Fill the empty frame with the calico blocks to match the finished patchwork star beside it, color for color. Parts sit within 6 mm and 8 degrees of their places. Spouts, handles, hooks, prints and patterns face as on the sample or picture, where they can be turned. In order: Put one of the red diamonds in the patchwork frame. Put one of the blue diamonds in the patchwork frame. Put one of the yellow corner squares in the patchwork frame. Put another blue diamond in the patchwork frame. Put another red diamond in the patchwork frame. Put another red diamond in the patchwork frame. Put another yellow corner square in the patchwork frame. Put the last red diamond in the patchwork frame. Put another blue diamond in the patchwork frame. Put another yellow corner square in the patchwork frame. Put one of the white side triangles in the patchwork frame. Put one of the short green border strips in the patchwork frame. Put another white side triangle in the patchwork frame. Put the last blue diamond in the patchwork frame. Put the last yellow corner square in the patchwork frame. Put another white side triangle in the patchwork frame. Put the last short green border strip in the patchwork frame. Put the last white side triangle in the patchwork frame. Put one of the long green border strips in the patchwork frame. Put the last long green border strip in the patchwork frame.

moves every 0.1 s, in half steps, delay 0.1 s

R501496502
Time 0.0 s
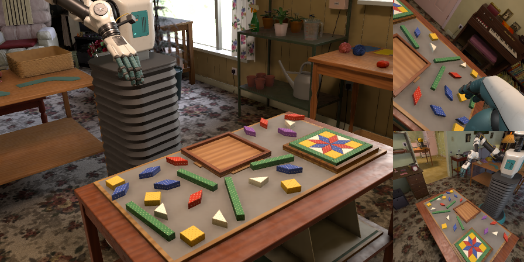C524 R442584559500600500567500426096t515488623i521606624m504606625r487607622l472604602e357503608

hold
Ri501500500r500489501l500498501
Ri502500500m501500500r500458494l502476507
Rm502500500r502436467l506446496
Rm502500500r503448447l507438468
Ri501500500r502476454l504461454
Rr501496475l502487462
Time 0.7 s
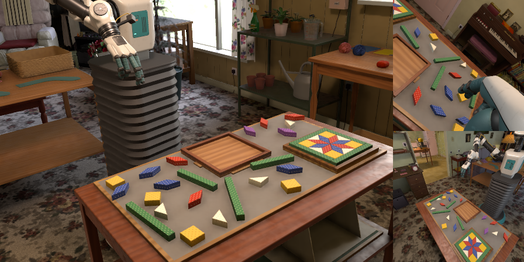C524 R442584559500600500567500426096t515488623i523606624m506606625r489544592l477551599e357503608

Rr500500493l500501484
Rl501500495
Rr500500498 B502501506
Rl500500498 B506503521
B511505539
